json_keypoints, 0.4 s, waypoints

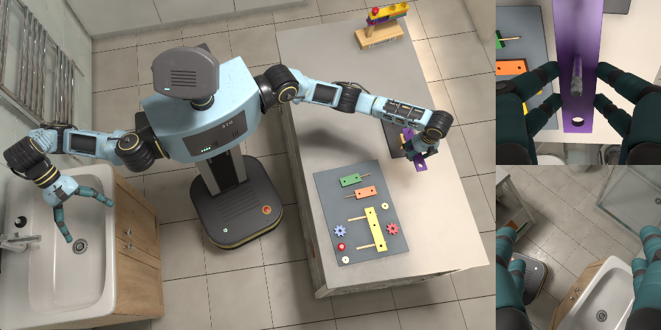R 220 -406 1356, 66 16 -73, 34 -93 10, 112, tips 19 -66 131, 19 66 131, -19 66 131, -19 -66 131. L 377 624 978, 0 -1 -100, 27 96 0, 29, tips 18 22 131, 19 -23 131, -19 -23 131, -19 22 131. Base. Camera 668 -76 2379, -35 10 -93, 44 90 -7
{"right": {"points": [140.9, -425.7, 1444.3, 197.8, -344.8, 1349.7, 242.7, -467.8, 1363.1], "thumb": [18.6, -65.8, 131.2], "index": [18.6, 65.7, 131.2], "middle": [-18.6, 65.7, 131.2], "ring": [-18.6, -65.7, 131.2]}, "left": {"points": [376.2, 624.4, 1098.4, 383.2, 647.5, 978.3, 369.8, 600.0, 978.5], "thumb": [18.5, 22.1, 130.5], "index": [18.6, -23.4, 131.0], "middle": [-18.6, -23.2, 131.1], "ring": [-18.6, 22.4, 130.8]}, "base": [0.0, 0.0, 0.000]}

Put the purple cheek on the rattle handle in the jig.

{"right": {"points": [139.3, -425.3, 1444.5, 196.3, -344.4, 1350.0, 241.1, -467.5, 1363.4]}, "left": {"points": [232.2, 710.4, 1106.6, 237.0, 727.2, 986.6, 226.7, 694.2, 986.6], "thumb": [18.5, 0.4, 121.7], "index": [18.6, 10.5, 114.1], "middle": [-18.6, 10.7, 114.2], "ring": [-18.6, -8.9, 116.1]}}
